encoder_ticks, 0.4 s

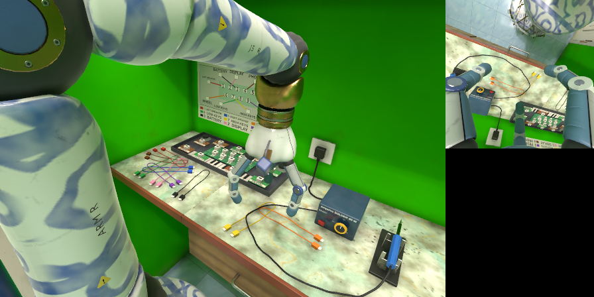R joints -14 -10 -10 116 -2 75 -85, 357 15 1121, 0 0 -100, 0 100 0, 97, tips 0 -61 147, 47 27 147, -47 27 147. Torso joints 525. Base. Camera 23 -208 1427, 61 63 -47, 73 -68 3
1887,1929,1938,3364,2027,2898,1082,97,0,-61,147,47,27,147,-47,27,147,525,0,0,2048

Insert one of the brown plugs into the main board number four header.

1886,1930,1941,3364,2027,2897,1086,66,0,-48,147,31,18,147,-31,18,147,525,2,11,2048
